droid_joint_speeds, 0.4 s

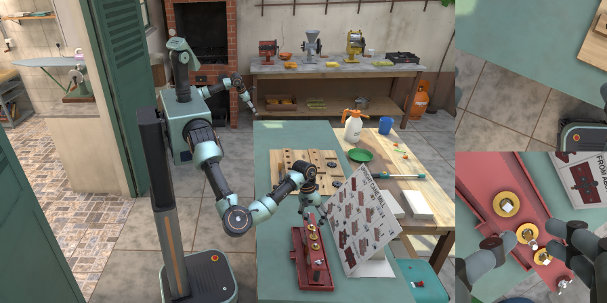R joints 5 55 115 44 -103 65, 452 -469 192, 18 -21 -96, 64 -72 28, 26, tips 0 -22 146, 12 21 147, -12 21 147. L joints 14 62 102 -120 83 -80, 541 484 256, 44 0 -90, 0 -100 0, 126, tips 0 75 145, 12 -74 147, -12 -74 147. Torso joints 823. Base. Camera -105 -1244 1100, 22 82 -53, 96 -28 -4

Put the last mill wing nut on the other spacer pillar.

[-0.05, 0.09, 0.00, 0.08, 0.08, 0.04, 0.79, 0.000, 0.000, 0.000, 0.000, 0.000, 0.000, 0.000, 0.000, 0.000, -0.02, 0.03, 0.06, 0.01, -0.01, 0.05, 0.00, 0.000, 0.000, 0.000, 0.000, 0.000, 0.000, 0.000, 0.000, 0.000, 0.000, 0.035, 0.231, 0.508]
